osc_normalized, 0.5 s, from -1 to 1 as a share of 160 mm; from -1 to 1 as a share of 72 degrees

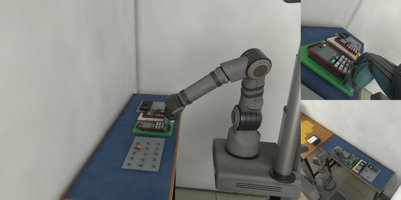R 397 0 24, 21 -13 -97, -2 -99 13, 9, tips 14 24 91, 15 55 91, 5 36 61. Base. Camera 277 1026 538, 17 -92 -35, -98 -18 0

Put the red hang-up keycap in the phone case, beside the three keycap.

[-0.005, -0.198, 0.042, 0.088, 0.054, 0.022, 0.74, 0.000, -0.007, 0.000, 0.000, 0.006, 0.002, 0.000, 0.000, 0.000, 0.000, 0.000, 0.000]
